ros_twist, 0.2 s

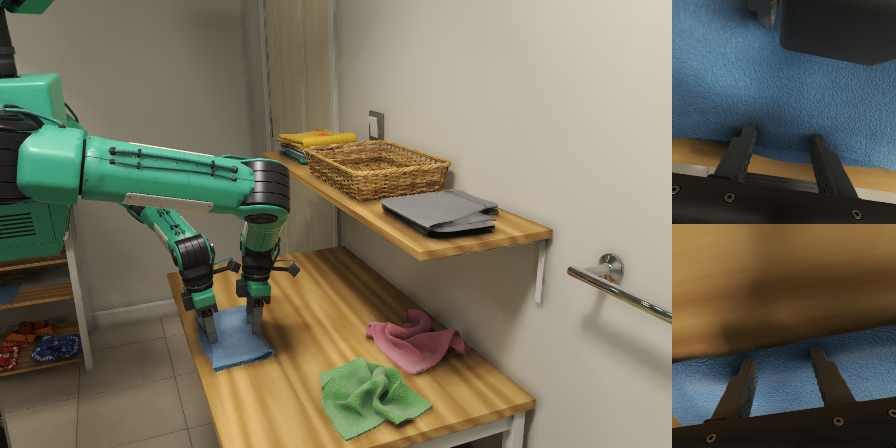R 496 80 24, -12 -1 -99, 0 -100 1, 51. L 392 80 24, 12 0 -99, 0 -100 0, 51. Base. Camera 228 -1192 679, 34 89 -30, 93 -37 -2

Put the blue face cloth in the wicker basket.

right_twist: {linear: {x: -0.005, y: 0.006, z: -0.027}, angular: {x: 0.02, y: 0.04, z: 0.01}}
right_gripper: {position: 0.051}
left_twist: {linear: {x: -0.001, y: -0.002, z: -0.028}, angular: {x: 0.00, y: -0.02, z: 0.00}}
left_gripper: {position: 0.051}
cmd_vel: {linear: {x: 0.000, y: 0.000}, angular: {z: 0.00}}
